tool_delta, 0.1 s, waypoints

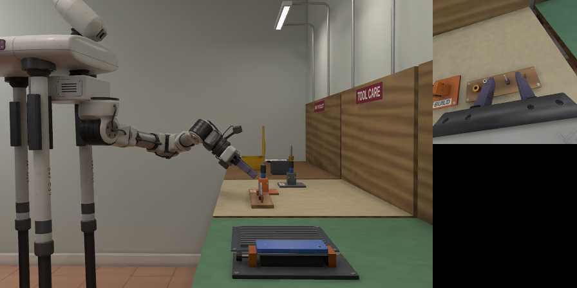R 120 154 1469, 77 64 -5, -8 1 -100, 44. Camera 255, 0 4 100, 100 1 0

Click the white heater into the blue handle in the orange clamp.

R499500501500500500484
